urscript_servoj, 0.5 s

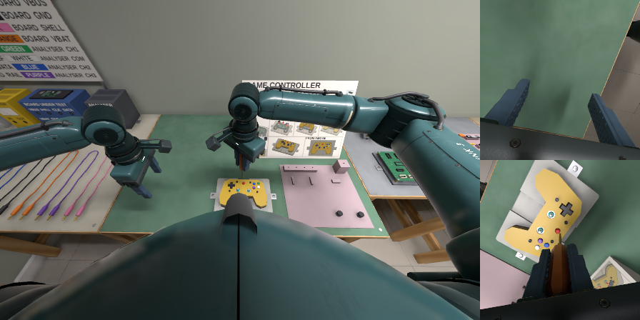R joints 81 18 -87 101 82 -92 -53, 401 -10 141, -2 1 -100, 70 71 -1, 19. L joints 74 67 -84 128 80 -87 -31, 349 256 128, 0 0 -100, -100 2 0, 74. Torso joints 418. Base. Head 0 52. Camera 105 0 535, 62 0 -78, -1 -100 0
servoj([1.4071, 0.3179, -1.5126, 1.7680, 1.4385, -1.5998, -0.9223]) # right
rq_move(210) # right
servoj([1.2943, 1.1734, -1.4595, 2.2307, 1.3956, -1.5206, -0.5329]) # left
rq_move(83) # left
set_torso([0.418])
set_base([0.000, 0.000, 0.0000])
set_head([-0.0061, 0.9002])

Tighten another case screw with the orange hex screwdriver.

servoj([1.4520, 0.2836, -1.5547, 1.7414, 1.4741, -1.5781, -2.0254]) # right
rq_move(255) # right
servoj([1.2956, 1.1735, -1.4587, 2.2313, 1.3970, -1.5218, -0.5327]) # left
set_base([0.000, 0.000, -0.0002])
